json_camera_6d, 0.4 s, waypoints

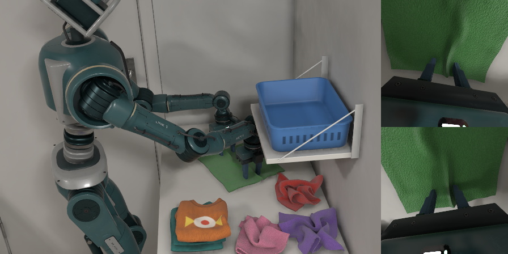R 220 165 1900, 3 82 58, 90 -28 34, 41. L 141 91 2049, 12 92 38, -90 26 -35, 42. Base. Camera 1845, -8 -88 -48
{"right": {"position": [0.220, 0.165, 1.900], "rotation": [-0.441, -0.508, 0.740, 0.897, -0.277, 0.344], "gripper": 0.041}, "left": {"position": [0.141, 0.091, 2.049], "rotation": [0.418, 0.300, -0.857, -0.900, 0.262, -0.348], "gripper": 0.042}, "base": [0.000, 0.000, 0.000]}

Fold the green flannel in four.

{"right": {"position": [0.221, 0.169, 1.901], "rotation": [-0.442, -0.511, 0.738, 0.897, -0.278, 0.344], "gripper": 0.035}, "left": {"position": [0.141, 0.095, 2.052], "rotation": [0.419, 0.299, -0.857, -0.901, 0.257, -0.350], "gripper": 0.036}, "base": [0.000, 0.000, 0.000]}
